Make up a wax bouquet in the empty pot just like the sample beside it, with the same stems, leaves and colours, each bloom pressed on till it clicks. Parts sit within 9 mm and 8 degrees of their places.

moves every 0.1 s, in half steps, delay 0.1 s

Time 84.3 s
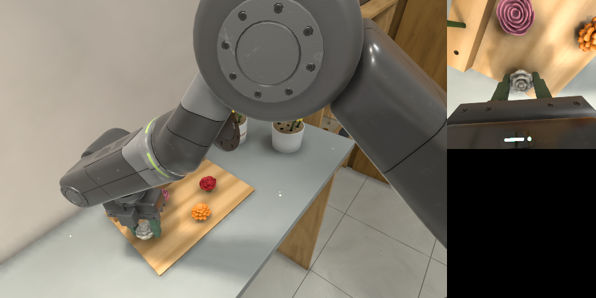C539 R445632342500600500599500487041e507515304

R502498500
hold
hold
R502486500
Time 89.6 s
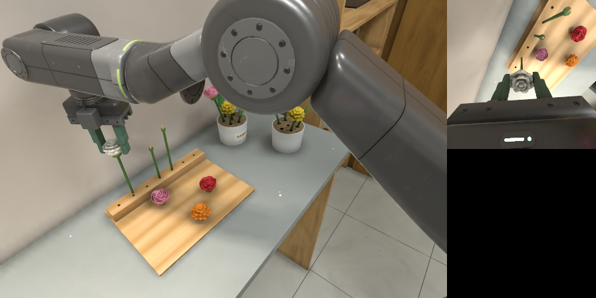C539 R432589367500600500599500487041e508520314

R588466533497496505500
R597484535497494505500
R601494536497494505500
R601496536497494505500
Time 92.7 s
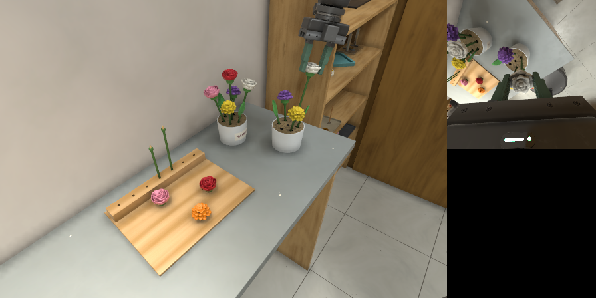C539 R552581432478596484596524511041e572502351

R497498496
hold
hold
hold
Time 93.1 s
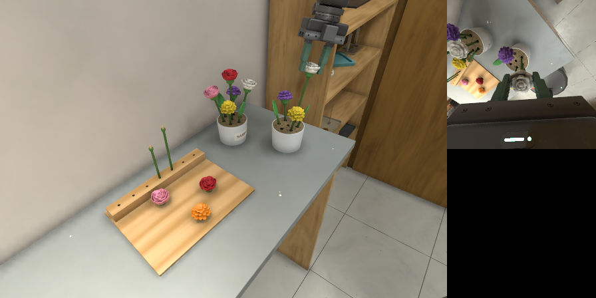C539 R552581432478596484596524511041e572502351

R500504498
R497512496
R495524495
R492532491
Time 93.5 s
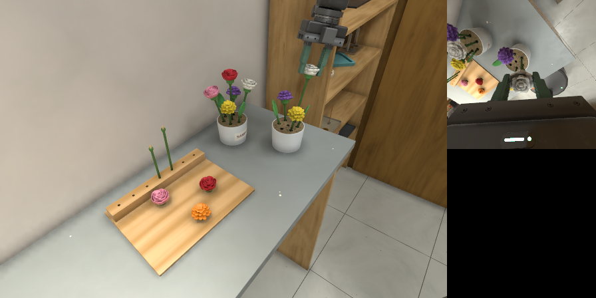C539 R551583432478596484596524511041e572503351

R492538489
R492536491
R494530493
R495520495500500500511
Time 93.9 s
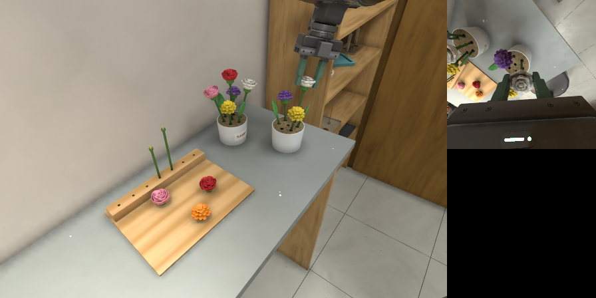C539 R550591430478596483596524511041e570504352

R497510496
hold
R502498498
hold
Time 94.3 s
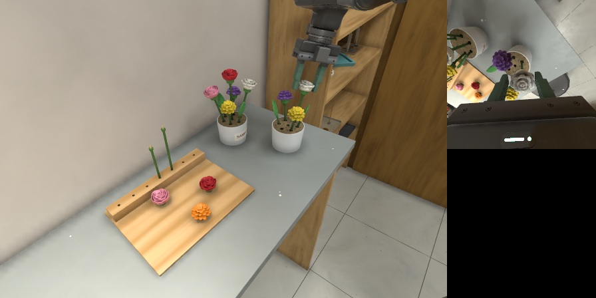C539 R549594430478596483596524511052e570504353

hold
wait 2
R504486499
R507468503
R514440507
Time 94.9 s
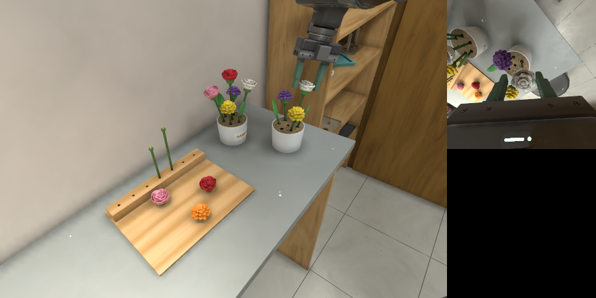C539 R550591430478596483596524511052e570504352

R512424508
R481440488502498498500
R446470464503496495500
R420500449505496495500
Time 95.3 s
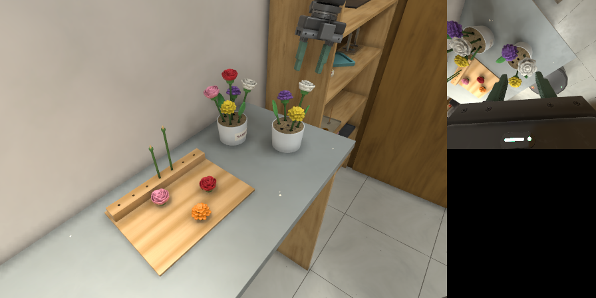C539 R546579428480597484597522512052e569500347

R412520443505498495500
R412532441505498495500
R412534441505496495500
R412536443505496497500
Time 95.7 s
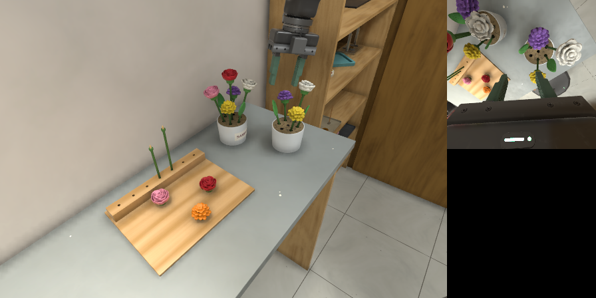C539 R529584417483598487597518515052e562496341

R414538442504498497511
R415538444503498495500
R415538444505496495500
R414538442505496495500
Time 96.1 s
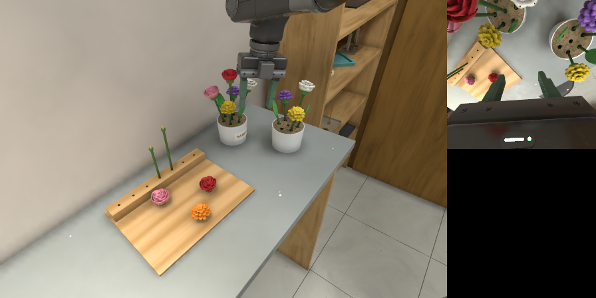C539 R509593405487599490597514517063e552495334

R416536442505498497500
R415536444505498497500
R415536444503496495500
R414536442503496495500
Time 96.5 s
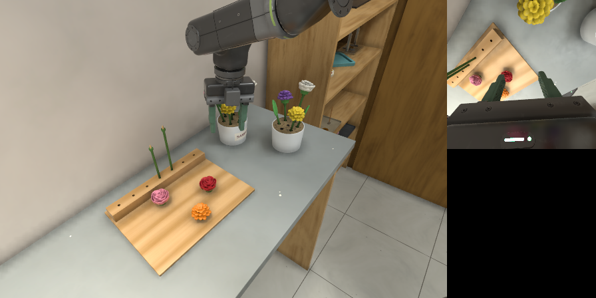C539 R490601393491599494597510520063e541497329

R415536444505496497500
R414532442505496497500
R414532442503498495500
R414532442503498495500
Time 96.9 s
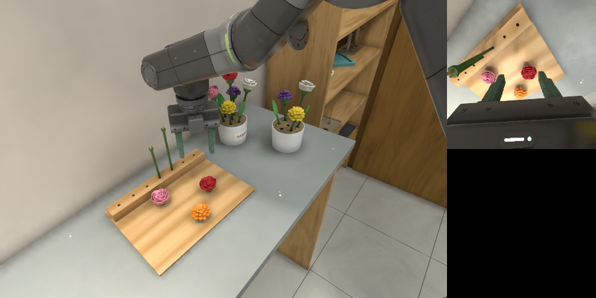C539 R469610379496600497597505523063e526504322

R417532444505496495500
R424534448
R433538455504498497500
R457534472
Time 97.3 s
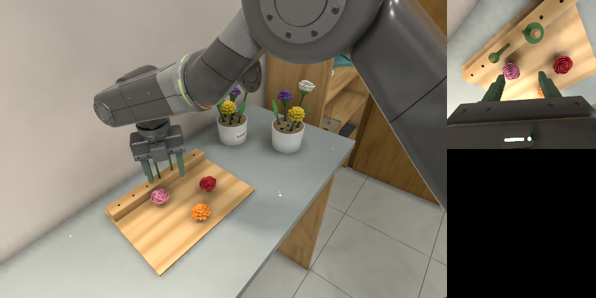C539 R453617369499600499597501525063e517511318

R480526484
R497512495
R502504498
hold
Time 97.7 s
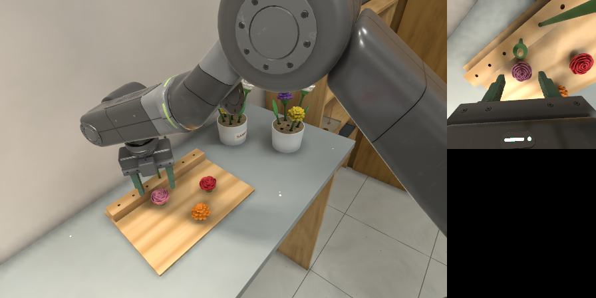C539 R449622366500600500597500525063e511516316

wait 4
R504496499
hold
hold
hold
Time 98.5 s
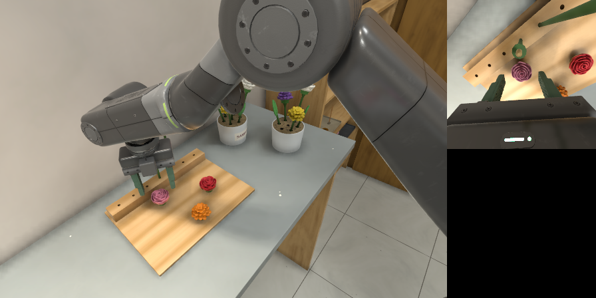C539 R449622366500600500597500525063e512516316

R504508499500500500493
R502518500
R502532500
R502540498
R502536498
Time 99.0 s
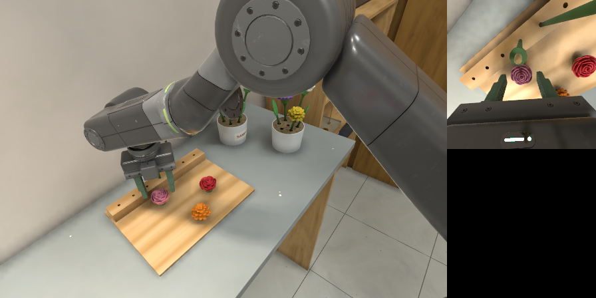C539 R449627366500600500597500525056e510519317

R502524500
R502508500
hold
hold
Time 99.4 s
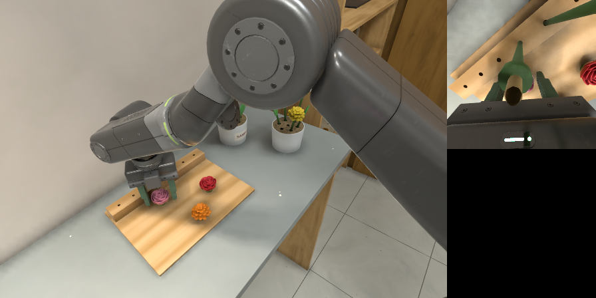C539 R449632366500600500597500525056e509521318

R502498500500500500480
hold
hold
hold
hold
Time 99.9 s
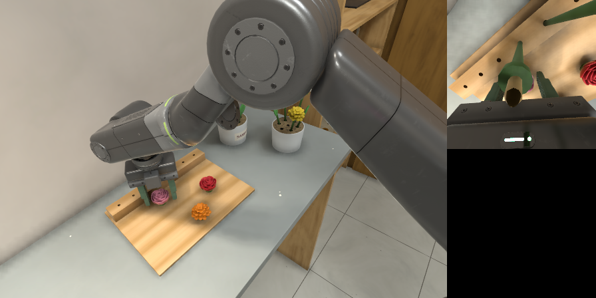C539 R449632366500600500597500525050e509521318

hold
hold
R502498498500500500494
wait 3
R502488500
R502474500
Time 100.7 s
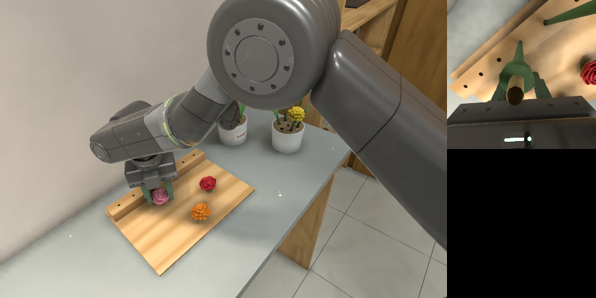C539 R449632366500600500597500525041e508521318

R504452499
R504432499
R503414504500502500500
R500406508500504500500
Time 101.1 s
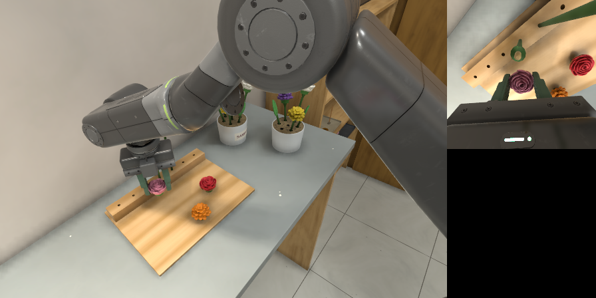C539 R449618367500600500597500525041e513514316

R498406519500508500500
R496408531500514500500
R494412542500520500500
R494418548500522500500
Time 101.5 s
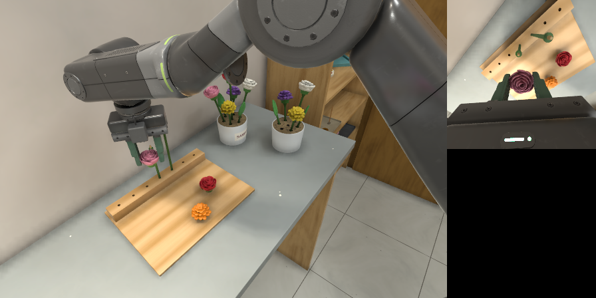C539 R448598373500600500599500515041e516511317

R495428546500520500500
R496438542500518500500
R497456527500514500500
R499474516502508500500
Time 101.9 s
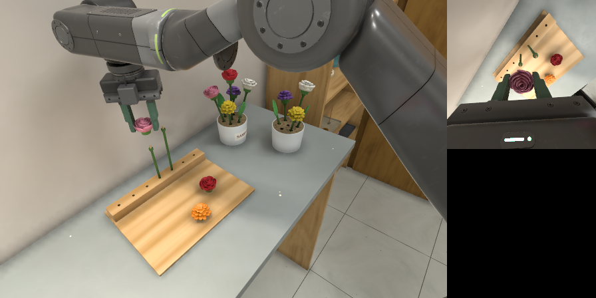C539 R446586382500600500600500502041e516514321

R502486508
hold
hold
hold
R501510496
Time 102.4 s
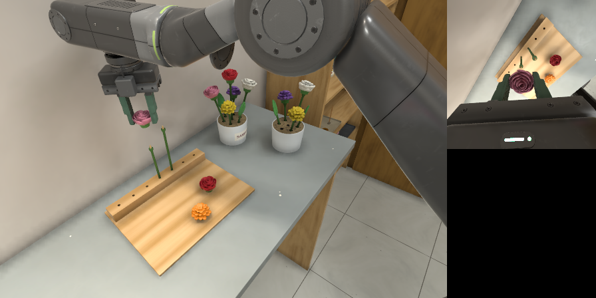C539 R446584383500600500600500500041e515515322

R501524494
R500544492
R503556493
R503550495
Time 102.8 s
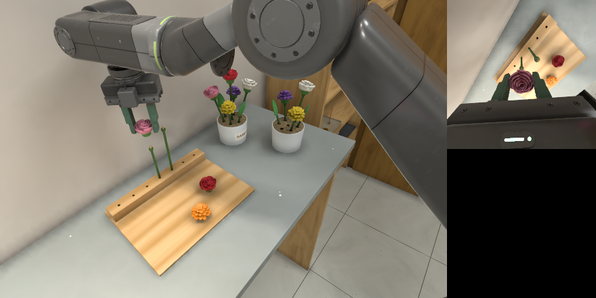C539 R446591382500600500600500500041e515516322

R502534498
R502520500
R502512500
R504506499
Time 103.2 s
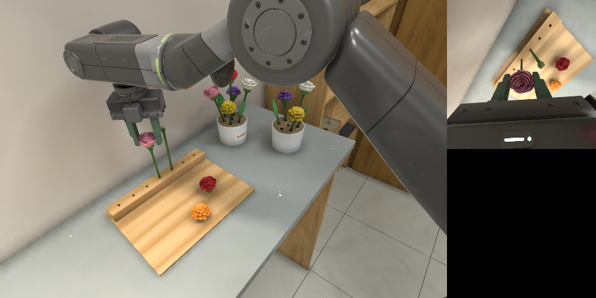C539 R445598382500600500600500500041e513518322

hold
hold
hold
R502500498
R502504498
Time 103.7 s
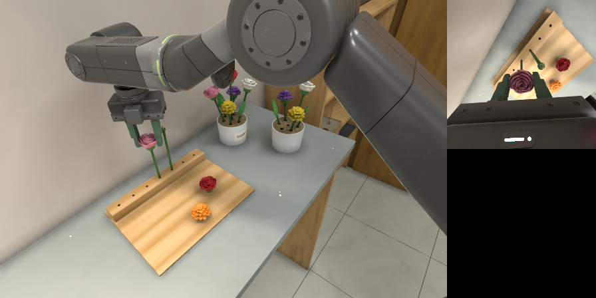C539 R446599382500600500600500500041e513518322

R504508497
R504514499
R502518500498502500500
R502520500
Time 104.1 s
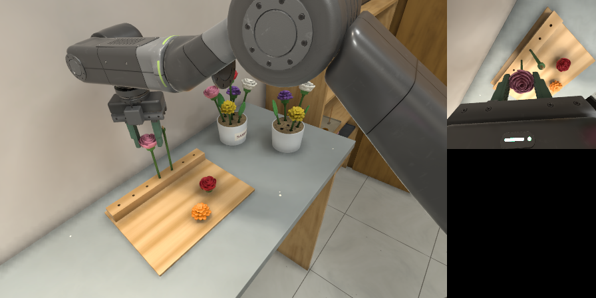C539 R446600382500600501600500500041e513518322

R504522497
hold
hold
hold
R502506500
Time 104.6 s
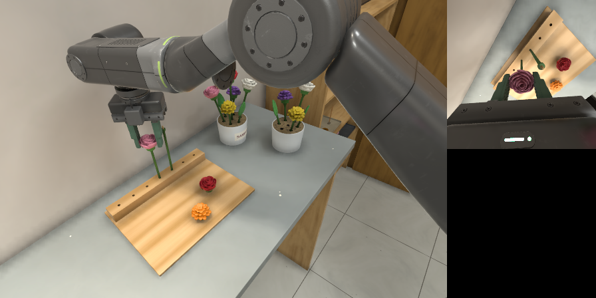C539 R446600382500600500600500499041e513519322

R502488500
R502452500
R510418498
R543420499504498497500
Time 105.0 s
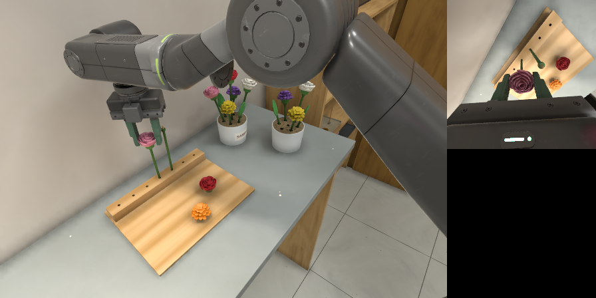C539 R445596382500600499600500499041e514518322

R578444504505496495500
R604468509505496493500
R613484511506494491500
R613492515506494491500
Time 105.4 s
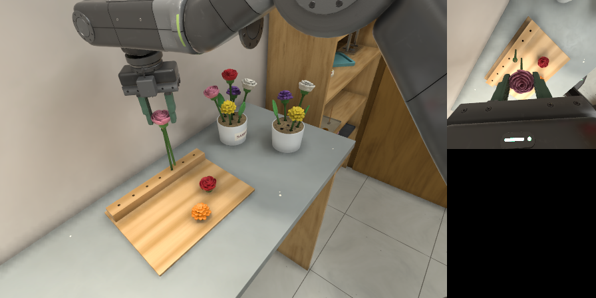C539 R460584383503600502600497501041e524505319

R612494520506496491500
R612490528506496491500
R610488536506494491500
R607486545506494491500
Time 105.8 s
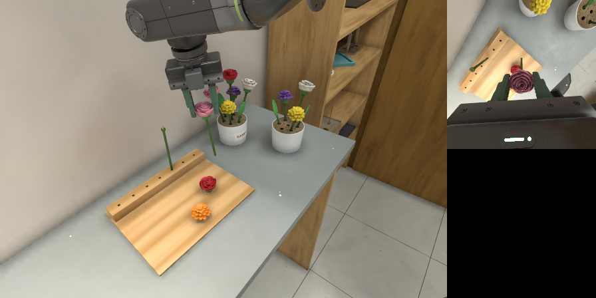C539 R484582388509599507599490505041e537494318

R604486550506496489500
R599484555508496488500
R596486558508496490500
R593492554506496491500
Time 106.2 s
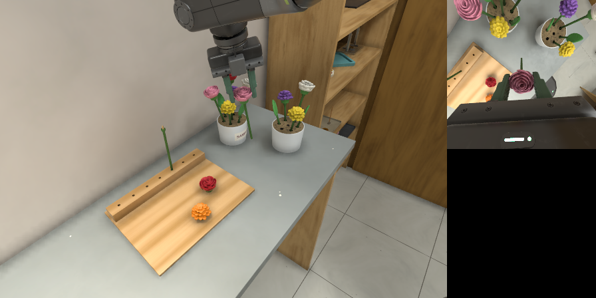C539 R506579400517598512598482508041e546490321

R582502548505496493500
R556510533503496495500
R532514518
R513508505
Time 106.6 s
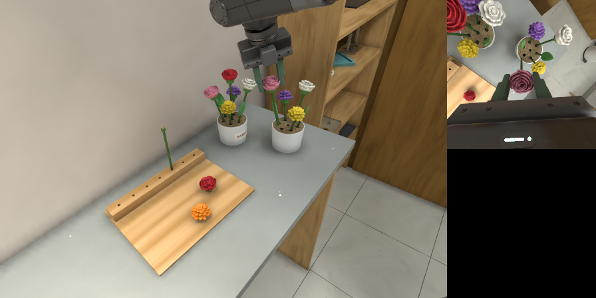C539 R523580410521596516597477511041e551490325

R504502499
R502498498
hold
R502500500
R502504500
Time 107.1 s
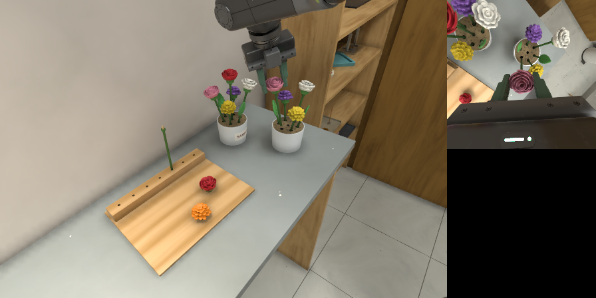C539 R525581411521596517597477511041e552490326

R502510502
R507522503
R509532506
R511538506
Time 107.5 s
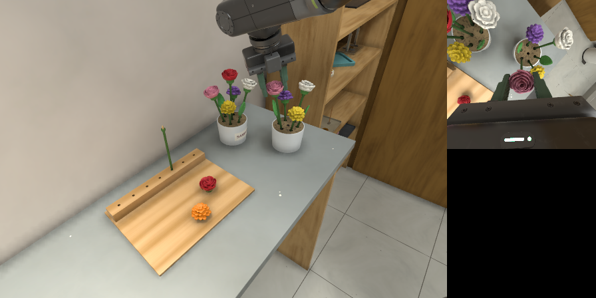C539 R526586412522596516597477511041e551491328

R511538506
R509530504
R507520503500500500511
R504510499
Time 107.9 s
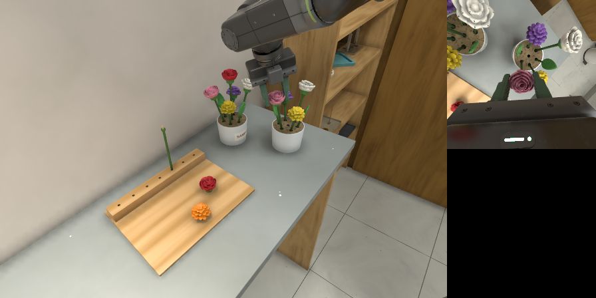C539 R527593414522596516597476511041e550493330

hold
hold
hold
hold
R500488498
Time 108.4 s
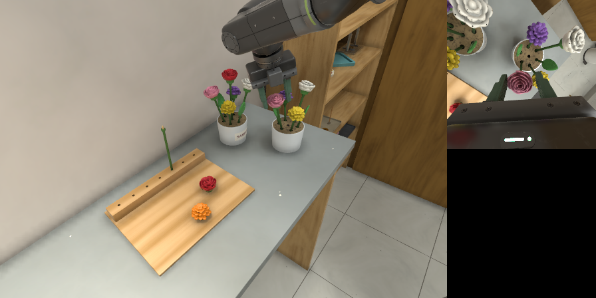C539 R527593414522596516597476511052e550494331

R497472495
R489446488
R482432481
R458464464497500505500
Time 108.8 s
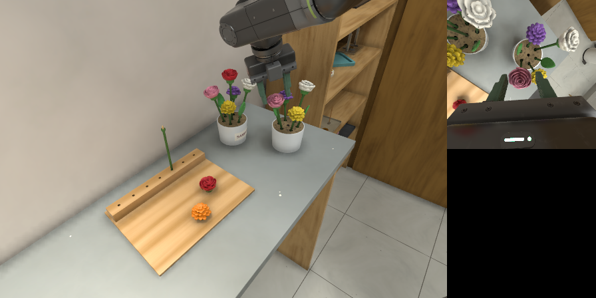C539 R525585412522596516597476511052e551491326

R434514446493500508500
R427544442492500510500
R429554441492500512511
R431558443492500512500
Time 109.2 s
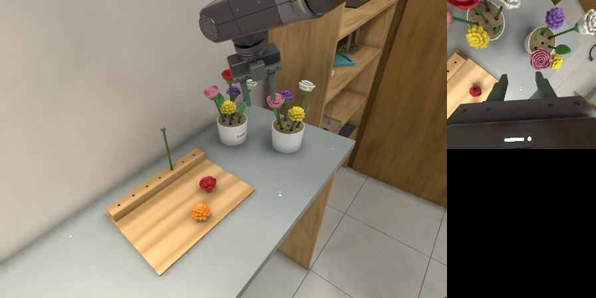C539 R511589401516598512598482512052e545492323

R429560443492500510500
R429562443492500510500
R431562443492500512500
R431558443492500512500
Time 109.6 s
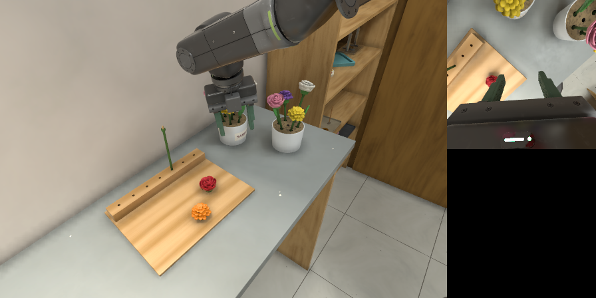C539 R497601390510599507599489513063e539495322

R433558444492500512500
R441560451494500509500
R453558461495500507500
R472546475497500505500
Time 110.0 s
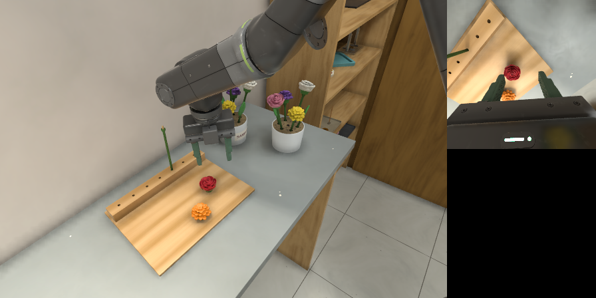C539 R481616378502600501599498513063e528502321

R490530490
R499514496498500502500
hold
hold
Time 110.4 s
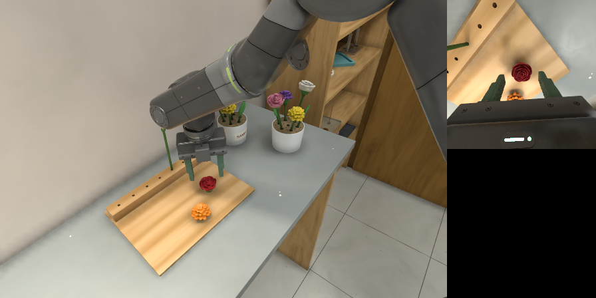C539 R478622376500600500599500513063e526504322

hold
R502506500500500500493
R504518499
R504532497
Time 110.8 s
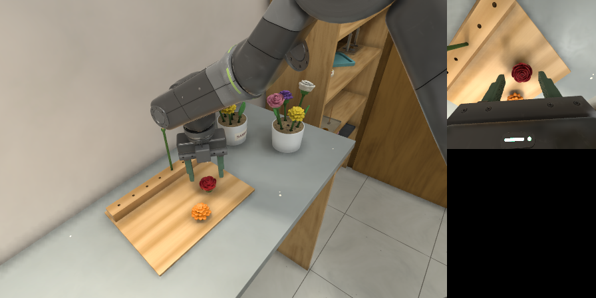C539 R478624376500600500599500513063e525505323

R504540497
R502534498
R502522500
R502510500
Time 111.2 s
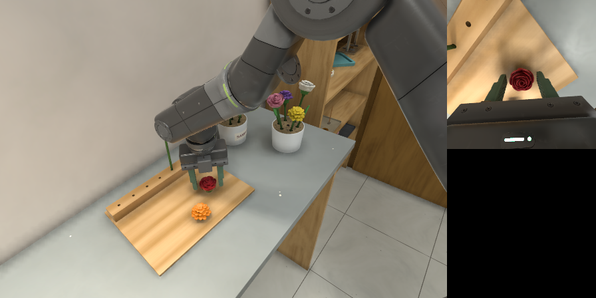C539 R479631375500600499599500513056e523509324

hold
hold
R502498498502500500480
hold
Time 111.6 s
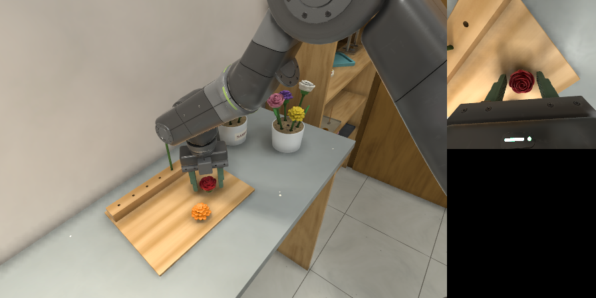C539 R478632376500600500599500513056e522510324

hold
hold
hold
hold
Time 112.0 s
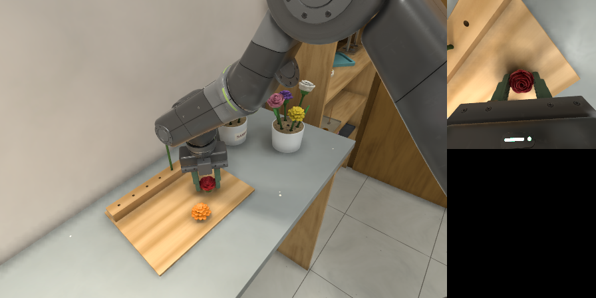C539 R478632375500600500599500513041e522510324

hold
R504496499500500502494
hold
R502498500
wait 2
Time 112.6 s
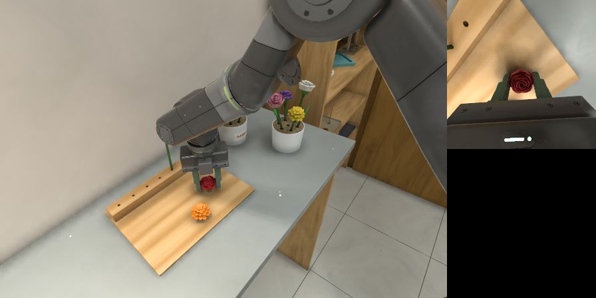C539 R479632376500600500599500513041e523509324

hold
R502486498
R502472498
R502448500
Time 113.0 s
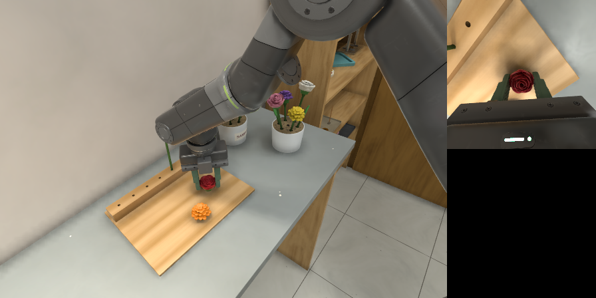C539 R478630376500600500599500513041e523509324

R500428500
R493410506
R482404510
R469408519
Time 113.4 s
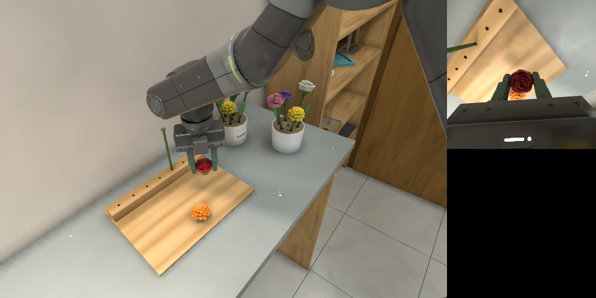C539 R476611377500600501599500513041e529501320

R458412525
R453416528
R451418529
R449418529
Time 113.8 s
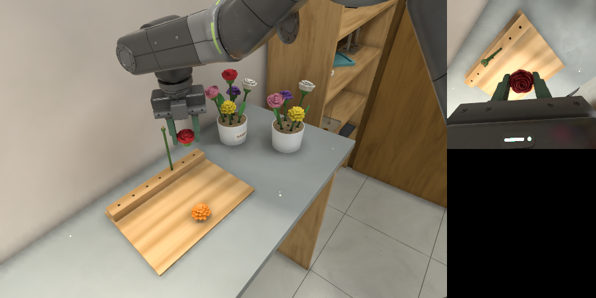C539 R467595382500600500599500513041e528501320

R451418529500500500500
R455426528
R460438525
R471460518
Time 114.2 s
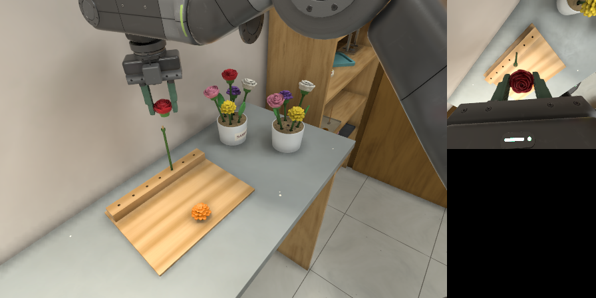C539 R455577389500600500599500513041e521510324

R484480510
R495492503
R500498500
hold
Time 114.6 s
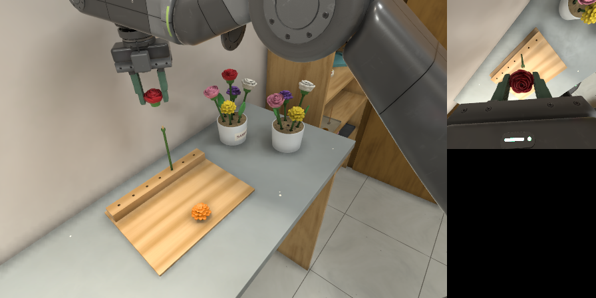C539 R453575391500600500599500513041e519514325

hold
hold
R505508497
R507522494
R509544492
